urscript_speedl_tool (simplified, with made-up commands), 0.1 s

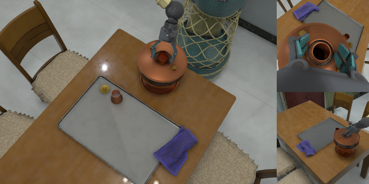R 125 1145 702, -20 74 -64, -96 0 30, 87. Camera 2181, 0 91 41, 100 0 0

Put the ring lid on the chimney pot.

speedl(in_tool([-0.070, -0.001, 0.090, 0.00, 0.00, 0.00]), a=5)
rq_move(79)
